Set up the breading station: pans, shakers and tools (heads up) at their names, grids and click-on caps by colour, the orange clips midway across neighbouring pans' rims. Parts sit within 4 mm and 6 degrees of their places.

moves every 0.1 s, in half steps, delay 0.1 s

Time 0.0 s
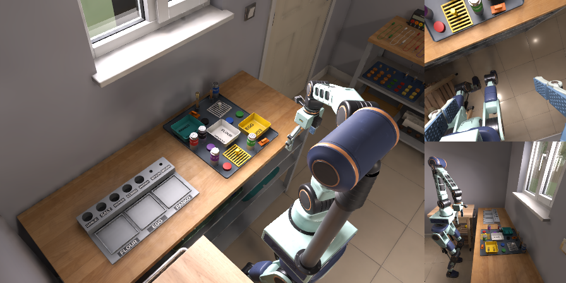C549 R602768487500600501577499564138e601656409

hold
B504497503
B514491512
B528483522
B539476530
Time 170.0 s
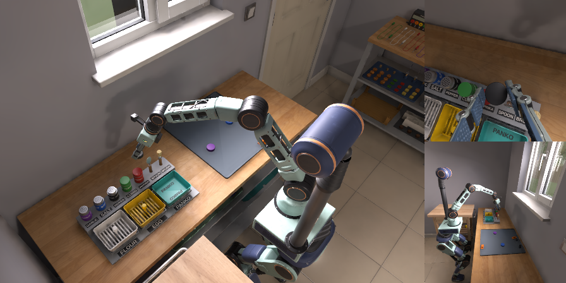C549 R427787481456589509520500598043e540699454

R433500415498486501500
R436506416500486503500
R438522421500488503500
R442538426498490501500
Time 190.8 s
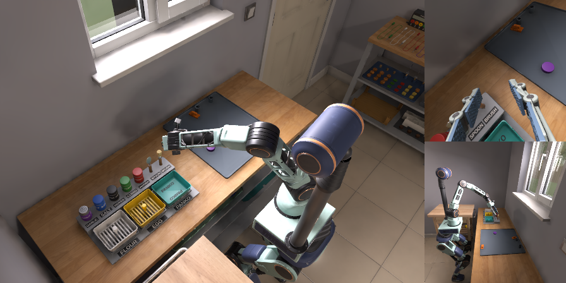C549 R468791499488577562598501518058e545694421

R577508559506538501500
R577514559506538501500
R574518558506536498500
R574522558506536498500
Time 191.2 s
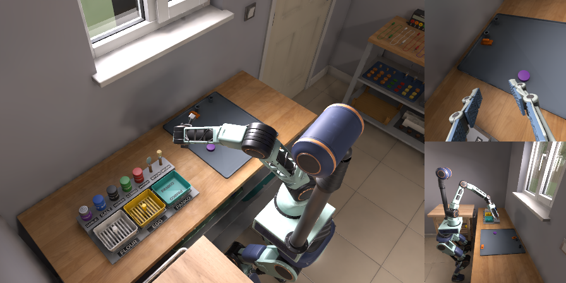C549 R484793512506575566599501490058e543696421

R571532555504536499500
R569542552504536499500
R563558549503530497500
R557572544503524497500
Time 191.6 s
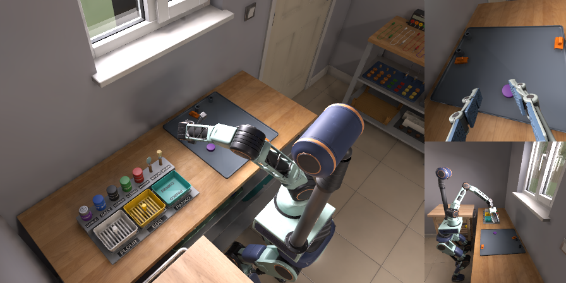C549 R500801524524573564593501464058e535701424

R539578532503514500500
R522572518
R512556508500500500500
R504540505
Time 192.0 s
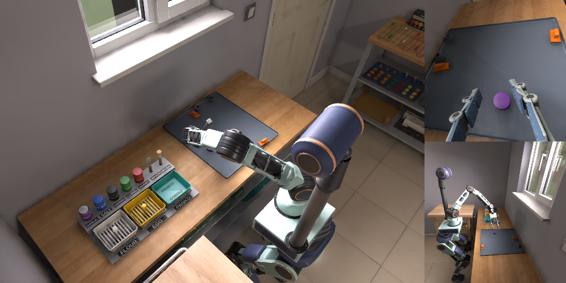C549 R508817530530572563590501456058e525711428

R498520501
hold
hold
hold
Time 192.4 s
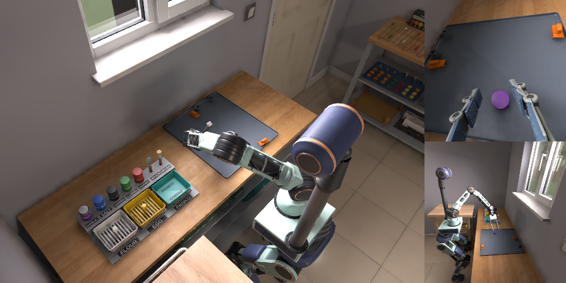C549 R508821531530572563590501456058e522715429

R500500500
R500506500
R500518497501500502500
R499534496
R500544497
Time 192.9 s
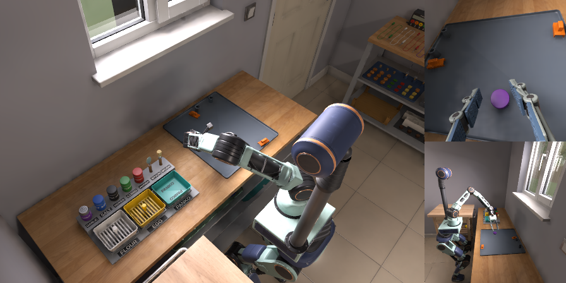C549 R508823530529572563590502456058e521715428

R499544498
R500532500
R500518500
hold
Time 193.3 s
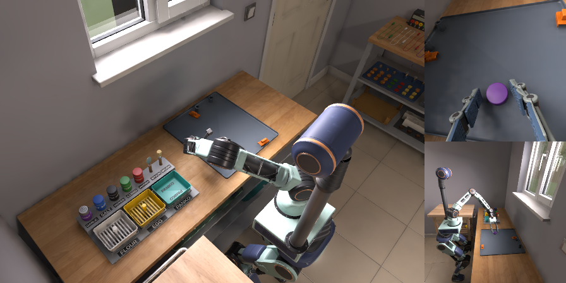C549 R508832530530572563590502456058e517721428

hold
R500500500500500500460
R500500500500500500460
R500500500500500500460
R500500500500500500460
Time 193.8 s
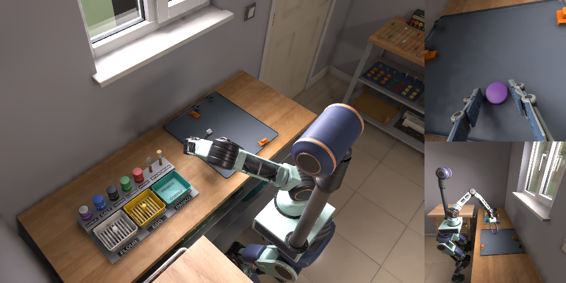C549 R508832530529572563590502456049e517722428

R500500500500500500490
R500500500500500500490
R500500500500500500490
hold
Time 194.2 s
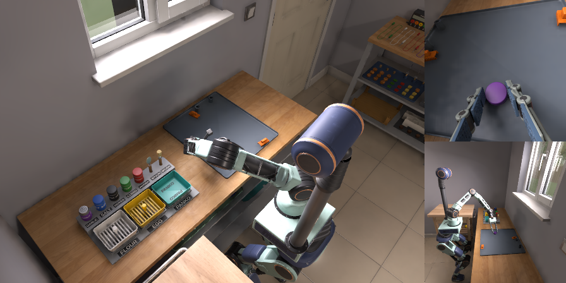C549 R508832530529572563590502456042e517722428

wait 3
R500484500
R500464500e520470502
R499440496e531454500
R494424489
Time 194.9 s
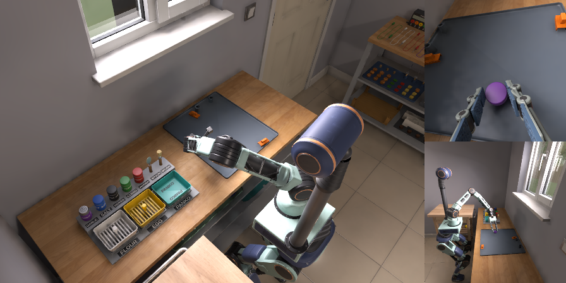C549 R507827530529572563590502456042e519719428

R482412481500498500500
R469406471500496500500
R455414461502488499500
R441424450502480499500
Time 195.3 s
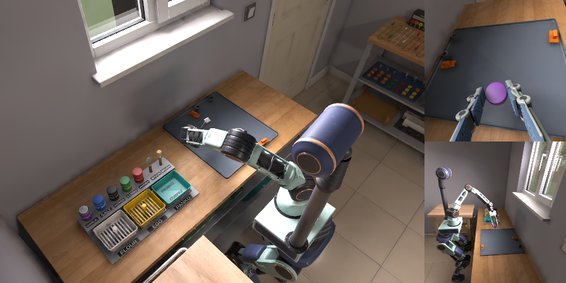C549 R502808525527572564591502459042e528707426

R433440444500474497500
R425452440500470497500
R420464437500468500500
R416474432500468500500
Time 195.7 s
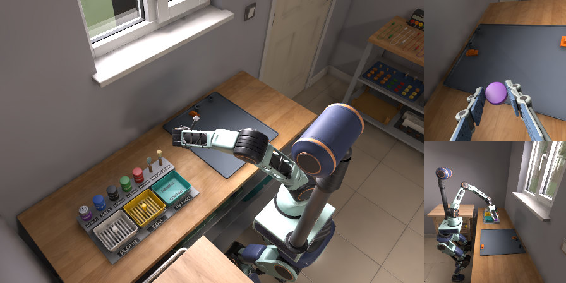C549 R487795512514572568598501478042e537700419

R415482430500468500500
R413488432500468500500
R415494430501466502500
R416496432500466500500
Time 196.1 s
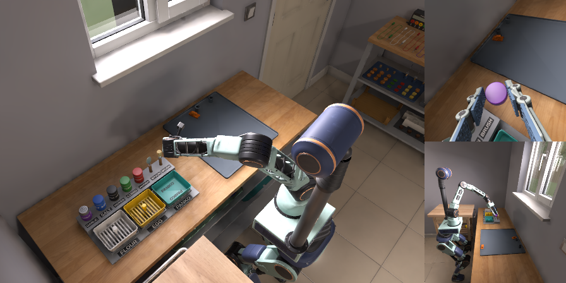C549 R469791497498571570600501502042e540699414

R414496430500466500500
R415496430500468500500
R412496427500468500500
R415496430500468500500
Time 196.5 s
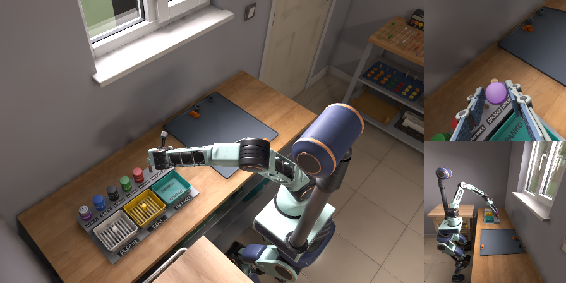C549 R450790482481571568596500527042e539701411

R413496432498466501500
R415494430498466501500
R416494429500466500500
R415496430501466502500
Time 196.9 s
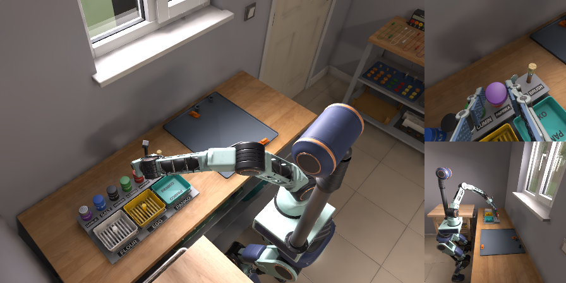C549 R431789466465571561587500550042e536704410

R415496430500468503500
R413496429498468501500
R415498430500466500500
R415500430500466500500
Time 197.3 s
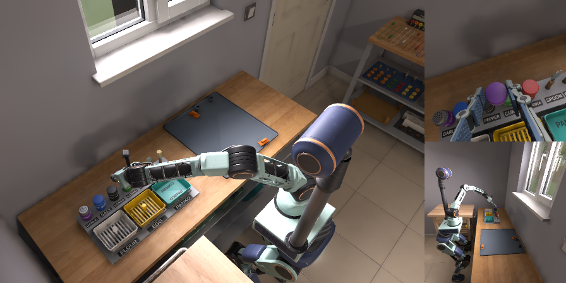C549 R415789452453571552575500566042e531709410

R413504429498466501500
R413508429498466501500
R415518430498470501500
R420526434498476501500
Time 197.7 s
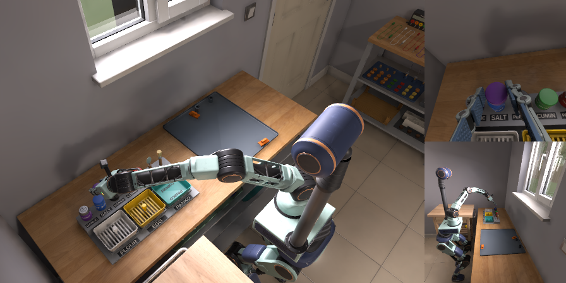C549 R394790435441572538554500584042e522718413

R432542445500484503500
R449550459
R470548476
R488538489500498500500
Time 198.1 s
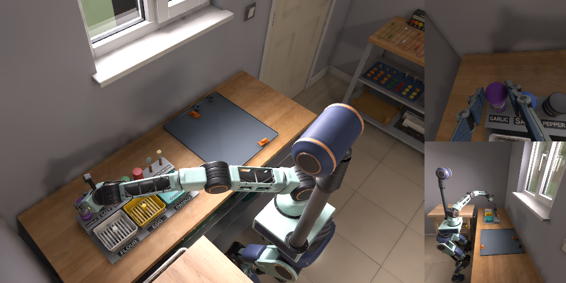C549 R381799424438571532546500589042e512735414

R499520498
hold
hold
R500500500
hold
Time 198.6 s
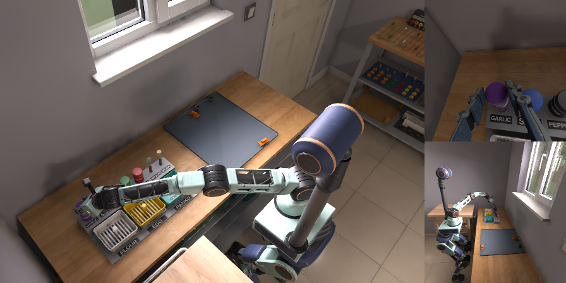C549 R381803424438572531545500589042e511739413

R500502500
R500506500
R500510500497500500500
R500516500
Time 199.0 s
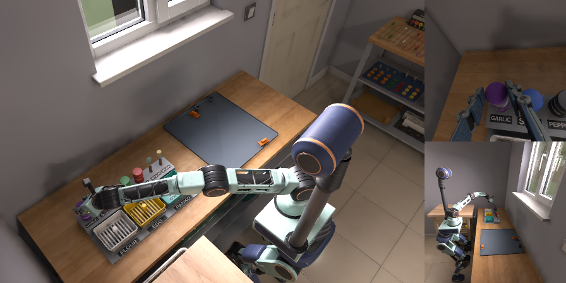C549 R381803424438572531545500589042e511740413

R500518500499500498500
R500522500
R500522500
R500526500
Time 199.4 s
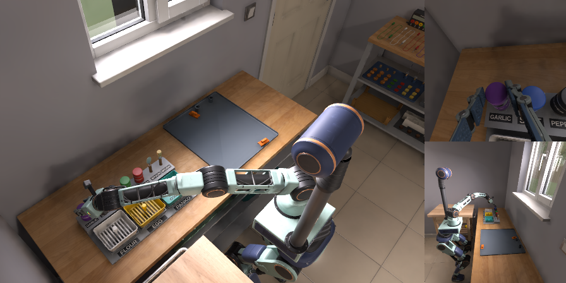C549 R381807424438572531545501589042e510741414

R499530498
R500538500
R500546500
R500548500
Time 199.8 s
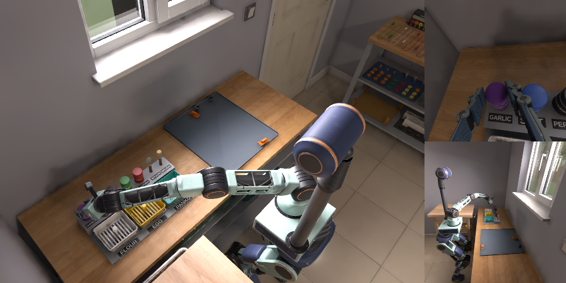C549 R380809423437571531545501589042e510743413

R500544500
R500532500
R500516500
R500500500
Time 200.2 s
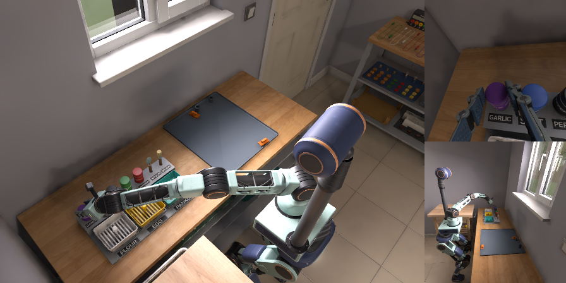C549 R381809423436571531545501589042e510742412

R500488500
R500486500
hold
hold
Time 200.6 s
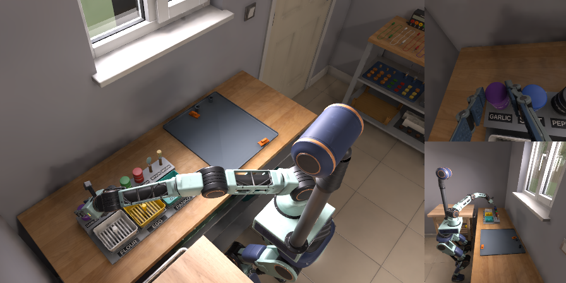C549 R381808423438573531545501589042e510742414

hold
R500504500
R500510500
R500510500
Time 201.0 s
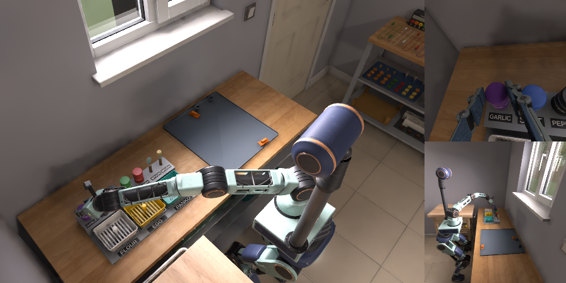C549 R381808424438573531545501589042e510742414

R500502500500500500510
hold
hold
hold
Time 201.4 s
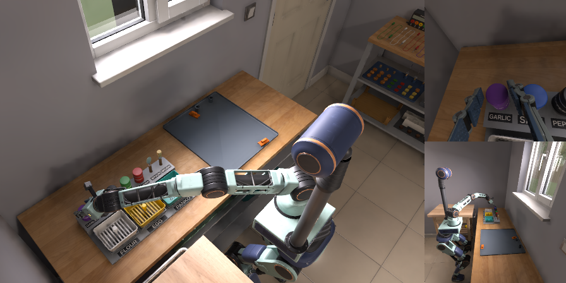C549 R381809424438572531545501589053e510742413

hold
hold
R500486500
R503466503
R510448515
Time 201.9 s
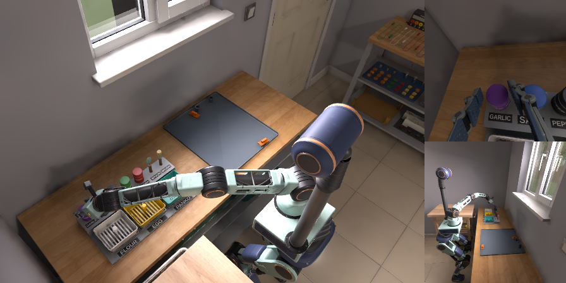C549 R381807424438572531545501589053e510742414

R521442532
R538454559
R552470582499500498500
R560488595499500496500
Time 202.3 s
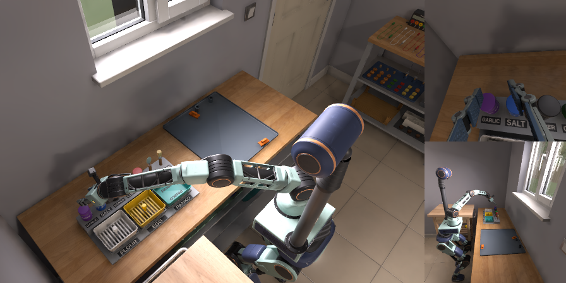C549 R387797433438572531545501589053e515729416

R562498594498500494500
R560504593498500494500
R562506594498502494500
R562508594498502494500
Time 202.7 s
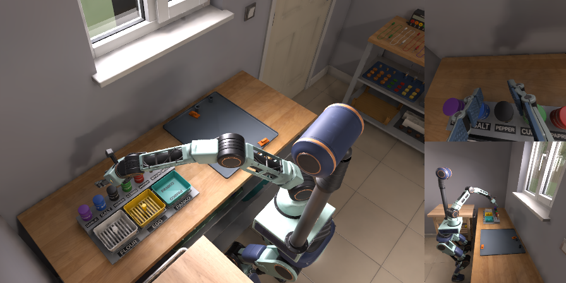C549 R400796454440575529545501589053e523714426

R559510594498502494500
R559512594498502494500
R560512593496500493477
R560512593496500493500
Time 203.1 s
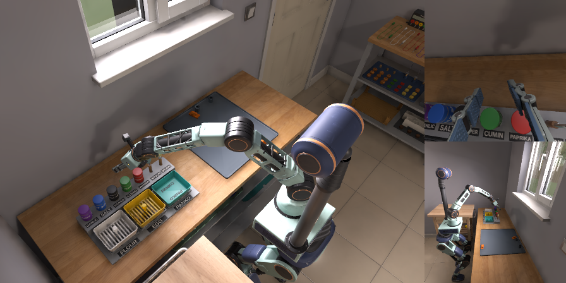C549 R411798472443577529546501589053e529706437

R559510594498502494500
R560512595498502494500
R560510593498500494500
R559510594498500494500
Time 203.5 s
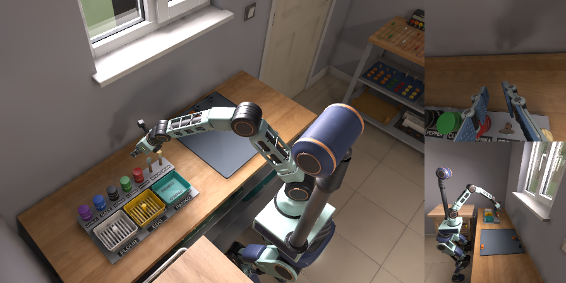C549 R424800492447580528547500588030e536702450

R559510591498502494500e535496567
R560512593498502494500e536500569
R562512594498500494500e535504565
R560512595498500494500
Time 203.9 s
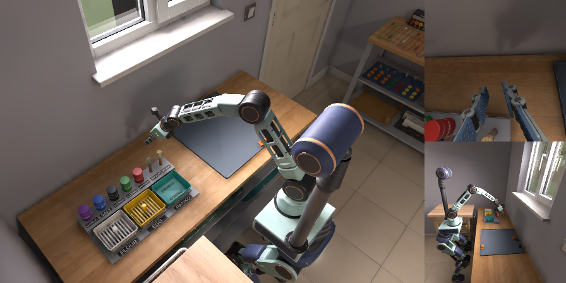C549 R439803515450583527547500588030e543701464

R559510594496502495500
R559510591496502495500
R562510594498500494500
R560510595498500494500
